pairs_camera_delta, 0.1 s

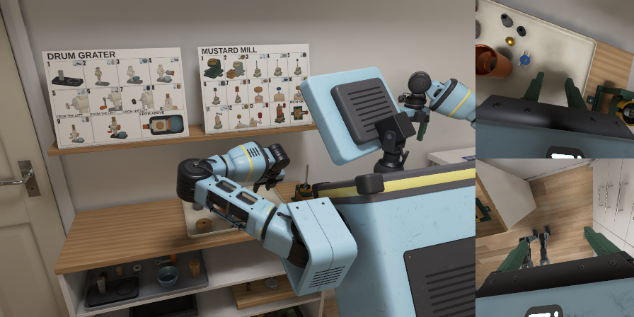R 631 -73 1145, 1 92 40, 97 -11 23, 110. L 92 115 1183, -18 57 80, 94 -15 31, 43. Base. Camera 674, -1 -92 -40

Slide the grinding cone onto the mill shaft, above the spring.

R: position x=+0 y=+0 z=+0 | L: position x=-52 y=+1 z=+19 rotation rx=-0.4 ry=-1.2 rz=-0.9 | base forward=+0 left=+0 turn_left=+0.0
